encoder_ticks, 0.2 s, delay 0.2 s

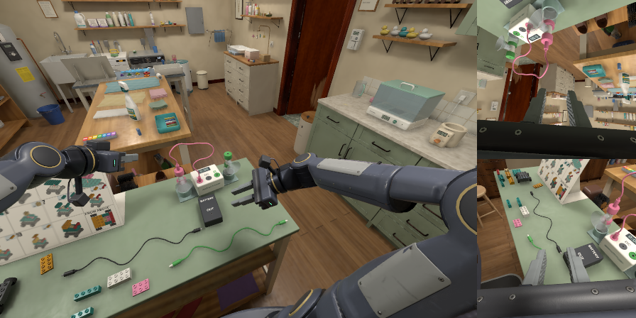R joints 69 2 60 120 45 53 64, 399 -134 244, 31 77 -55, 95 -29 13, 30. L joints 11 8 22 98 4 27 -32, 560 146 349, 72 -42 -56, 51 86 0, 31. Torso joints 527. Base. Camera 53 -27 691, 73 -24 -64, -32 -95 0
2833,2065,2729,3418,2558,2649,2772,30,2176,2134,2301,3164,2093,2357,1679,31,527,0,0,2048

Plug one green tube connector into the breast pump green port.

2493,2294,2662,3384,2244,2477,3055,30,2276,2031,2289,3224,2292,2423,1463,31,527,0,0,2048
